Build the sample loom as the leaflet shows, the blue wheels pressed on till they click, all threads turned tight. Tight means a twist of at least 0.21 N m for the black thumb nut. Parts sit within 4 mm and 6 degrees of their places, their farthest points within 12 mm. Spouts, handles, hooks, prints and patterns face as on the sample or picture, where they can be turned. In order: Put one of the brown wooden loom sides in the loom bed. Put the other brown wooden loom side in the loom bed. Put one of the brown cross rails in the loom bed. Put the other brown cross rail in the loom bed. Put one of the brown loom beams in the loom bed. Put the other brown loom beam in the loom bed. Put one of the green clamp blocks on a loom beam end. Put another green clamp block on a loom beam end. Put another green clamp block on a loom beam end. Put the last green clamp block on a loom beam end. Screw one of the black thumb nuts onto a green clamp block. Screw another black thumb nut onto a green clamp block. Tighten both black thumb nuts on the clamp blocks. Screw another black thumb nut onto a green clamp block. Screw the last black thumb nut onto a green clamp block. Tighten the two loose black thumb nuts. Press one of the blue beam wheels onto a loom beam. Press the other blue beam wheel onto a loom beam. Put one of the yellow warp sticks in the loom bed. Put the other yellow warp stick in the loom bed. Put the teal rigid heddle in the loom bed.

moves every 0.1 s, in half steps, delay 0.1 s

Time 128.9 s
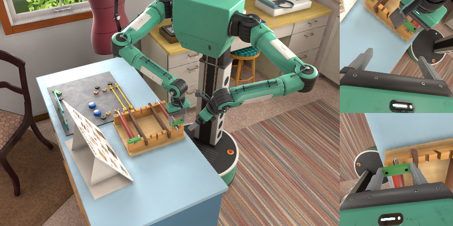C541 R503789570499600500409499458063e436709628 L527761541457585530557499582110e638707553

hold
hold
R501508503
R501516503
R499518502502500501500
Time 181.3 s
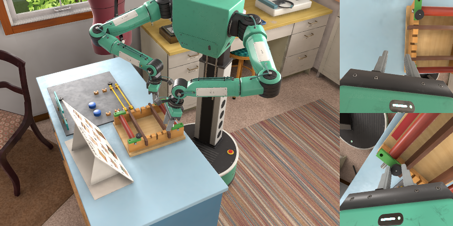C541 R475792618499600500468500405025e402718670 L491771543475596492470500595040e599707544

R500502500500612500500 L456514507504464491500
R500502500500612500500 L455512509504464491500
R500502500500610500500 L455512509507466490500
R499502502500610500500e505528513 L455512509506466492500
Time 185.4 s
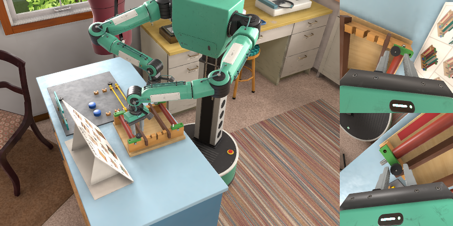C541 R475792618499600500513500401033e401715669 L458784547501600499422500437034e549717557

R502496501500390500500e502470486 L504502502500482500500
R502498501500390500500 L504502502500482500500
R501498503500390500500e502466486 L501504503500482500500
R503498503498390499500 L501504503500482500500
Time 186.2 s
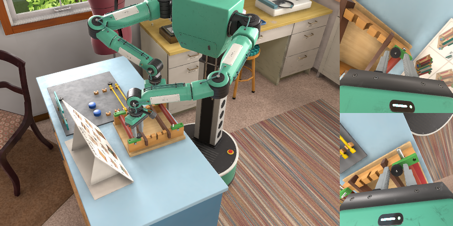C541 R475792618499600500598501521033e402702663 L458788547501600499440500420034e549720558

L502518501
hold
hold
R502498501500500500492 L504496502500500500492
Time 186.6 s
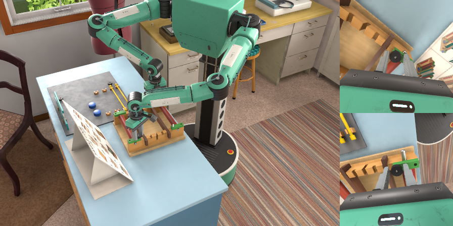C541 R475792618499600500592501538033e403701662 L458792547500600499441500419034e549722558

hold
hold
R502498501500500500492 L501498498500500500492
hold
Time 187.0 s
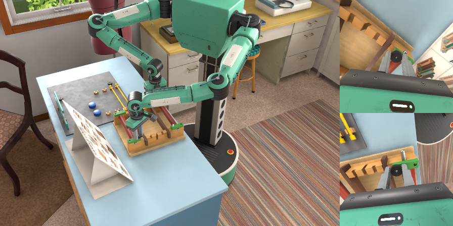C541 R475792618499600500592501538027e402701663 L458792548501600499441500419026e549722558

R502498501500500500492
R502498501500508500500 L501498498500508500500
R502498501500546500500e499504502 L501498498500546500492
R502498501500586500500 L501498498500586500500e496488500
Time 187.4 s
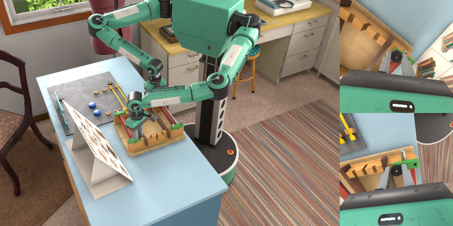C541 R475792618499600500593501536026e402701663 L458792548501600499439500421025e549722559

R502498501500606500500 L501498498500606500500
R502498501500610500500 L501498498500610500500
R500498500502610501500 L501498498500610500500e497490501
R500498500502610501500 L503498499500610500500
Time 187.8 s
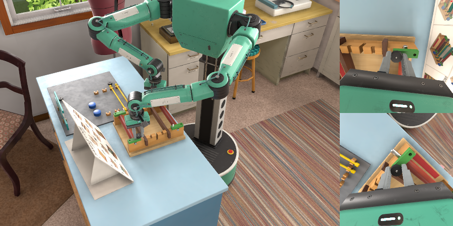C541 R475792618499600500594500466026e402706665 L458792548501600499402500480025e549720558

R500498500502610501500 L503498499500612500500
R500498500501610503500 L503498499500612500500e496494500
R500498500501610503500 L503498499500610500500
R500498500502610501500 L503498499500610500500
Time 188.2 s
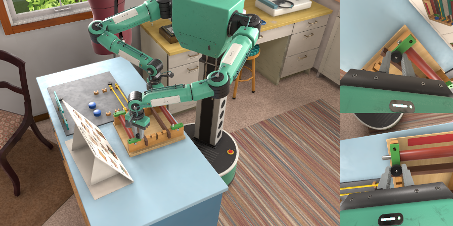C541 R475792618500600500539500408026e401713668 L458792548500600499418501558025e549718557

R499498502500610500500e501526513 L503498499500612500500e492494503
R499498502502610501500 L503500499500612500500
R499498502502610501500 L503500499500610500500
R499498502502610501500 L503500499500610500500e490496502
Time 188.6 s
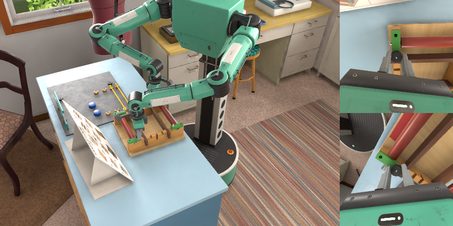C541 R475792618500600500460500409026e402719671 L458792548500600499487501599025e549717557

R499498502502608501500 L503500499500612500500
R499498502502608501500 L503500499500612500500
R500498504502610501500e505528513 L503500499500610500500e490496502
R500498504502610501500 L503500499500610500500
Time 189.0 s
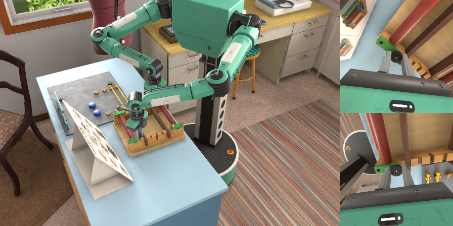C541 R475792618500600500406500466026e403726674 L458792548500600500563500577025e548716557

R500498504502610501500 L503500499500610500500
R500498504500610500500e507530514 L503500499501612498500e491498507
R502498505500610500500 L503500499501612498500
R503498503502610501500 L503500499500610500500
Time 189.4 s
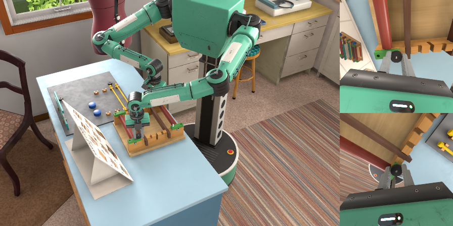C541 R474792618499600500411500546026e404733677 L458792548501600500600499507025e548715557

R503498503503610499500 L503500499500610500500e492496503
R503498503500608500500 L503500499500612500500
R503498503500608500500e514532513 L501500498500612500500
R503498503500602500500 L501500498500602500500
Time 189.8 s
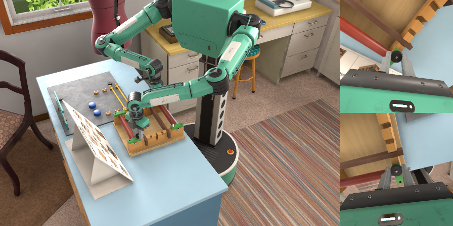C541 R474792618499600500473500596026e407741680 L458792548501600500573499432025e547714557

R504498502500564500500 L501500498500564500500
R504498502501524498500 L503500499500524500500
hold
hold
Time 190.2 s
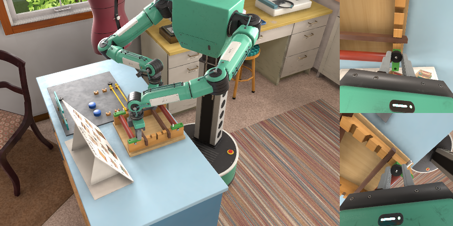C541 R474792618499600500522500597026e409745682 L458792548501600500533500405025e547714557

hold
hold
R504498502500500500510 L501500498500502500510
R504498502500500500507 L501500498500502500508
hold
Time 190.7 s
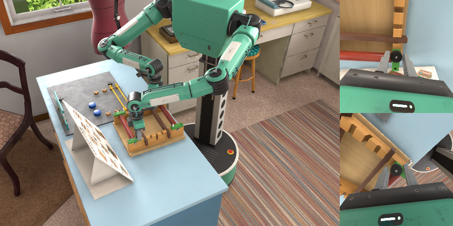C541 R475792618499600500522501597036e409745682 L458793547501600500532499405033e547714557

hold
R504498502500474500500 L504496502498474499500
R504498502500432500500e488472486 L504496502498430499500e497498503
R502498501500402500500 L504498502500400500500
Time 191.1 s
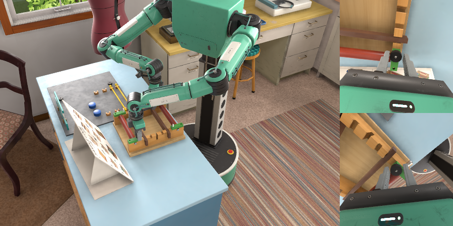C541 R475792618500600500508500600033e409745682 L458793547501600499545499411033e547714557

R500498500500392500500 L504498502500390500500
R502498501500390500500e486462483 L504498502500390500500e499504502
R502498501500390500500 L504498502500390500500
R502498501500390500500 L504496502498388499500
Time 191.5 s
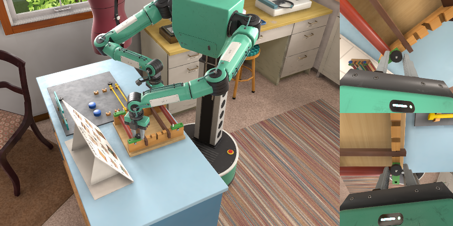C541 R475792618500600500434500575033e405737679 L458793547501600500596499471033e547715557

R502498501500390500500 L504498502498388499500e498504504
R502498501500390500500 L502498501500388500500
R502498501498390499500e491462485 L502498501500388500500
R502498501498392499500 L504498502500390500500
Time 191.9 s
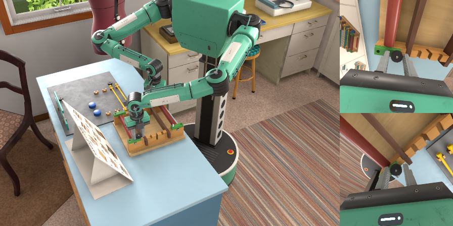C541 R474792618500600500400500503033e403730676 L458792547501600500586499552033e548715557

R502498501500392500500 L504498502500390500500e499504502
R504498500500390500500 L504498502500388500500
R504498500500390500500 L501496503498388499500
R504498502500390500500e499466482 L503498503498390499500e496506505
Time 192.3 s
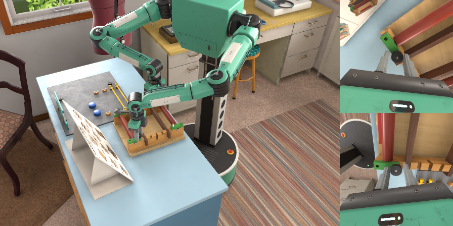C541 R475792618500600500430500429033e402723673 L458792547500600500520500598033e548716557

R502498501500390500500 L501498503500390500500
R502498501500390500500 L502498501500388500500
R504498502498392499500 L504500502500388500500e497506503
R504498502498392499500e500468485 L502498501499390502500
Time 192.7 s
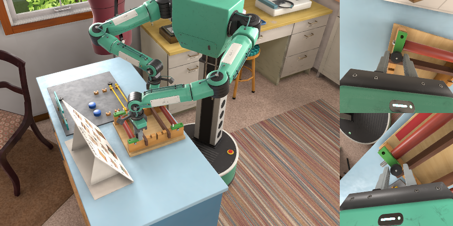C541 R475792618500600501504501400033e402716669 L458793548501600500441501581033e548718558

R501498503500390500500 L502496501500390500500
R502498501499390502500 L501498503500388500500
R502498501500390500500 L501500503500388500500
R502498501500390500500e502468486 L502498501500390500500e496508505
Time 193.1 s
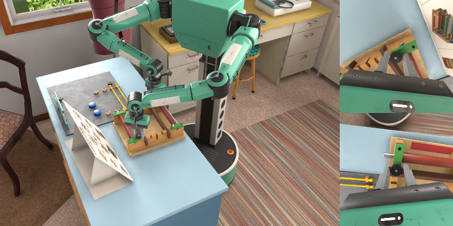C541 R475792618499600500576501435033e402710666 L458793548500600499401500511033e549719558

R503498503500390500500 L502496501500390500500
R504498502498390499500 L502496501498388499500
R502498501498392499500 L504498502498388499500e498508506
R501498503500416500500 L504498502499414502500
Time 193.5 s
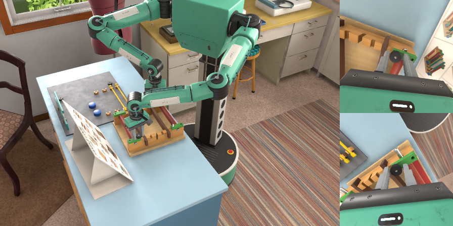C541 R475792618499600500599501511033e402703663 L458792547501600499425500434033e548721558

R502498501500458500500 L502498501499458502500
hold
R502498501 L502498501
R501498503500502500492 L504498502500500500492
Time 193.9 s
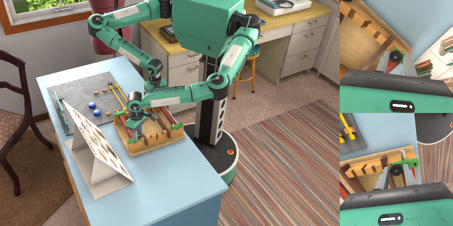C541 R475792618499600499592501539033e403701662 L458792547500600499447499415033e549722558

hold
R504498502500500500492
L501498498500500500492
R504498502500500500492
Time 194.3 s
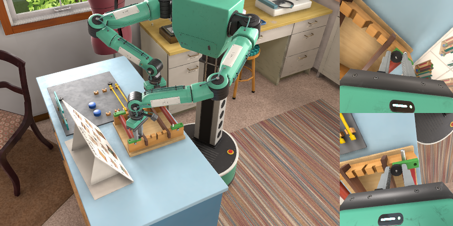C541 R475792618499600499592501538027e402701662 L458792548501600499447500415026e549722558

L501498498500500500492
R504498502500524500500 L501498498500526500500
R504498502500568500500e498512506 L501498498499568502500
R504498502502598501500 L501498498499598502500
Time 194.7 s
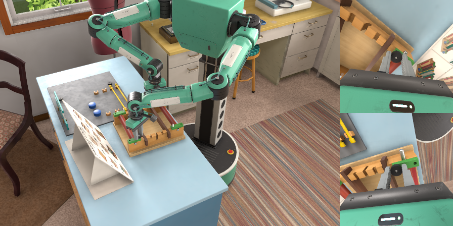C541 R475792618499600499597501525027e402701663 L458792548501600500436500423025e549722559

R504498502502610501500 L500498500499610502500e494488499
R502498501500612500500 L500498500499612502500
R502498501500610500500 L500498500499612502500
R502498501500610500500 L500498500499612502500e496492500
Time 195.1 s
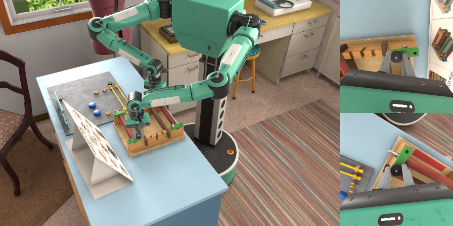C541 R475792618499600500585500448027e402707665 L458793548501600499400501493025e549720558

R502498501502610501500 L502498501502610501500
R502498501502610501500 L503498499502610501500
R502498501502610501500e500526511 L503498499502612501500e496494500
R502498501502610501500 L503498499501610503500
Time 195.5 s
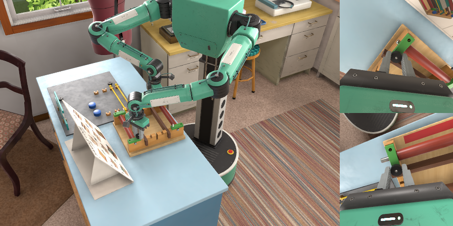C541 R475792618500600500520500402027e401714668 L458793548501600499427501568025e548719558

R502498501502610501500 L503498499501610503500
R502498501502610501500 L503498499502610501500e495494502
R501498503502610501500 L503498499500610500500
R501498503502610501500 L503498499500610500500
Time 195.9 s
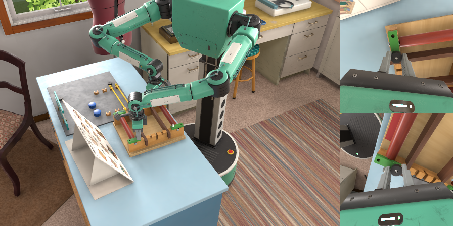C541 R475792618499600500442499419027e402720671 L458793548500600500499500600025e548717557

R501498503503610499500e503526512 L503498499500610500500e491496505
R501498503501608498500 L503498499500610500500
R501498503500608500500 L503498497500612500500
R501498503500610500500 L503498497500612500500e492496503
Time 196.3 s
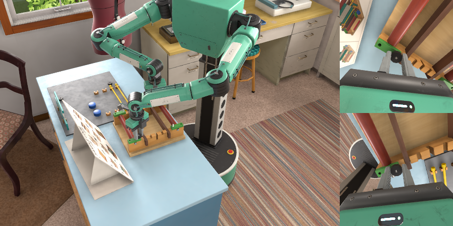C541 R475792618499600500401499486027e403726674 L458793548500600500573500569025e548716557

R501498503500610500500 L503498497500610500500
R501498503501610498500e507528514 L503498497500610500500
R503498503501610498500 L503498497500610500500
R503498503500610500500 L502498496500610500500e489496504
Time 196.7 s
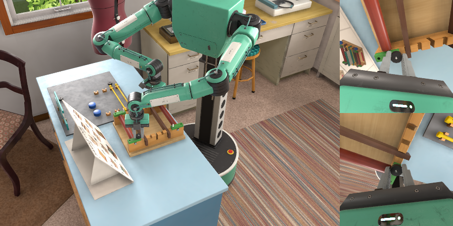C541 R474792618499600500423500563027e404734677 L458793548501600500600499493025e548715557

R503498503500610500500 L502498496500610500500
R503498503500610500500 L502498496499610502500
R504498502500608500500e514534513 L501498498499610502500e495496502
R504498502500584500500 L501498498499586502500
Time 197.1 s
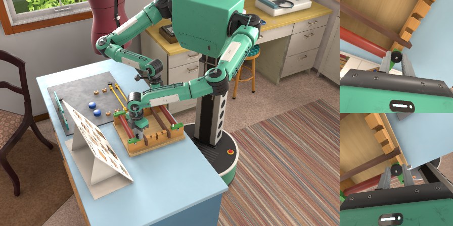C541 R474792618499600500494500600027e407741681 L458793548502600500563499423025e547715557

R504498502501542498500 L501498498499542502500
hold
hold
R504498502500500500510 L501498498500500500510
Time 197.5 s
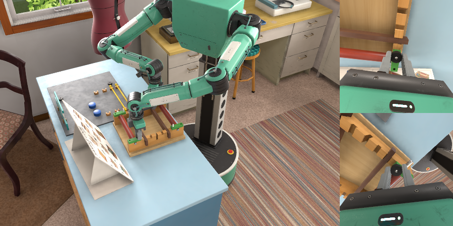C541 R474792618499600500522500598027e409745682 L458793548501600499539499408025e547714557

R504498502500500500506 L501498498500500500508
hold
hold
R504498502500492500500 L504498502499492502500
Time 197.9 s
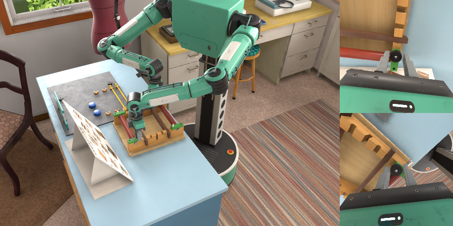C541 R474792618499600500522500597033e409745682 L458793547502600500539499408033e547714557

R504498502500454500500 L504498502499454502500
R502498501500414500500 L504498502500412500500e498506504
R500498500500394500500 L504498502500392500500
R500498500500390500500e484460482 L502496501500390500500e498502506
